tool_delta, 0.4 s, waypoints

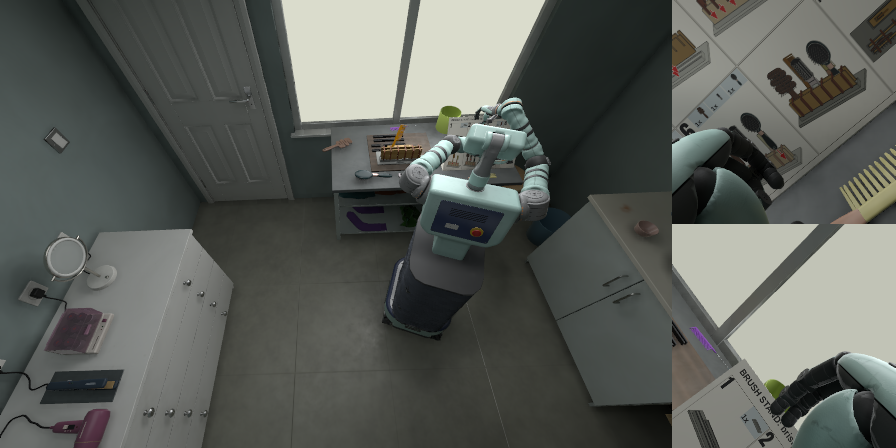R 683 891 1222, -6 97 23, -25 -24 94, 30, tips 13 18 104, 18 61 105, 4 61 106. L 786 1168 1162, 5 100 -3, 14 -4 -99, 18, tips 14 -18 91, 14 -61 92, 5 -37 62. Base. Camera 1996, -3 82 57, 100 4 0

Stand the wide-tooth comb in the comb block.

R500500500500500500499t500500500i500500500m500499500 L493500554504494512501t500500500i499501500m500500499 B500500500
